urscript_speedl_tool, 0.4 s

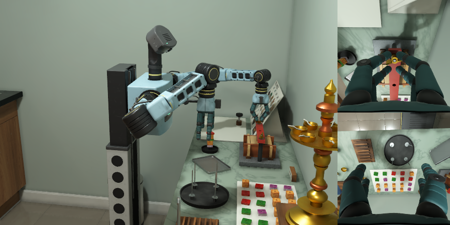R 138 481 1359, 0 100 0, 19 0 98, 112, tips 19 -66 131, 19 66 131, -19 66 131, -19 -66 131. L 471 604 1908, 0 100 0, 98 0 -18, 9, tips 18 13 131, 19 -12 131, -19 -12 131, -19 12 131. Base. Camera 776, 0 29 96, 100 0 0

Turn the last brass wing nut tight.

speedl(in_tool([0.000, 0.000, 0.000, 0.00, 0.00, 0.00]), a=5) # right
rq_move(0) # right
set_thumb([0.000, 0.000, 0.000]) # right
set_index([0.000, 0.000, 0.000]) # right
set_middle([0.000, 0.000, 0.000]) # right
set_ring([0.000, 0.000, 0.000]) # right
speedl(in_tool([0.000, 0.000, 0.003, 0.00, 0.00, 0.00]), a=5) # left
rq_move(234) # left
set_thumb([0.000, 0.000, 0.000]) # left
set_index([0.000, 0.000, 0.000]) # left
set_middle([0.000, 0.000, 0.000]) # left
set_ring([0.000, 0.000, 0.000]) # left
set_base([0.000, 0.000, 0.000])
